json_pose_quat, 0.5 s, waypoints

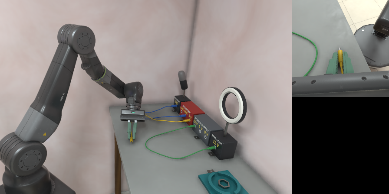R 445 -167 846, -54 -38 -75, -58 81 0, 11. Base. Camera -183 -654 1373, 77 52 -39, 58 -81 6
{"arm": {"position": [0.445, -0.167, 0.846], "rotation": [0.336, 0.286, -0.891, 0.108], "gripper": 0.011}, "base": [0.000, 0.000, 0.000]}

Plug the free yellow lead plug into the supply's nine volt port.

{"arm": {"position": [0.472, -0.211, 0.895], "rotation": [0.303, 0.479, -0.804, 0.178], "gripper": 0.000}}
